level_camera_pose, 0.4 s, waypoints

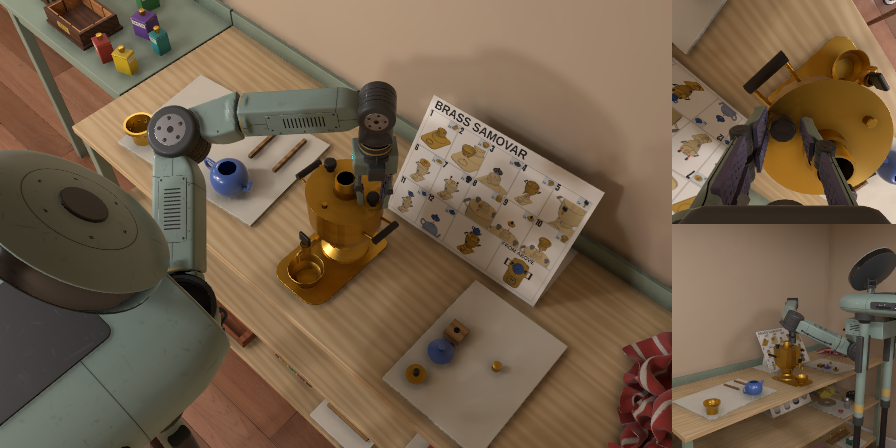R 65 1078 846, 0 100 0, -100 0 -5, 35. Base. Camera 1311, -1 81 58, 100 1 0
R516770461500600500400500495035 B500500500

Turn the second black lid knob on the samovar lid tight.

R516769461500600500440500420035
